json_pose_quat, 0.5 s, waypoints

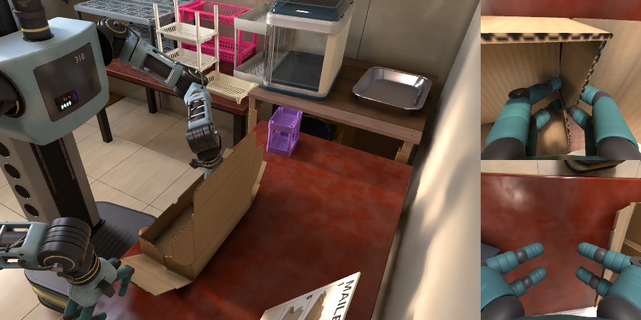R 425 -366 679, 2 13 -99, 17 98 13, 39, tips 19 -28 112, 19 27 112, -19 27 112, -19 -27 112. L 521 71 633, 27 15 -95, 15 97 20, 0, tips 19 7 129, 19 -5 129, -19 -5 130, -19 7 131. Base. Camera 796 -640 1352, -25 75 -61, 94 34 2
{"right": {"position": [0.425, -0.366, 0.679], "rotation": [0.005, 0.084, 0.994, 0.067], "gripper": 0.039, "thumb": [0.019, -0.028, 0.112], "index": [0.019, 0.027, 0.112], "middle": [-0.019, 0.027, 0.112], "ring": [-0.019, -0.027, 0.112]}, "left": {"position": [0.521, 0.071, 0.633], "rotation": [0.131, 0.086, 0.984, 0.090], "gripper": 0.000, "thumb": [0.019, 0.007, 0.129], "index": [0.019, -0.005, 0.129], "middle": [-0.019, -0.005, 0.130], "ring": [-0.019, 0.007, 0.131]}, "base": [0.000, 0.000, 0.000]}

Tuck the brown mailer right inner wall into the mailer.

{"right": {"position": [0.437, -0.304, 0.686], "rotation": [0.020, 0.082, 0.975, 0.206], "gripper": 0.062, "thumb": [0.019, -0.037, 0.120], "index": [0.019, 0.042, 0.121], "middle": [-0.019, 0.038, 0.119], "ring": [-0.019, -0.038, 0.119]}, "left": {"position": [0.520, 0.071, 0.635], "rotation": [0.159, 0.082, 0.980, 0.092], "thumb": [0.019, -0.021, 0.110], "index": [0.019, 0.029, 0.104], "middle": [-0.019, 0.034, 0.097], "ring": [-0.019, -0.038, 0.086]}}
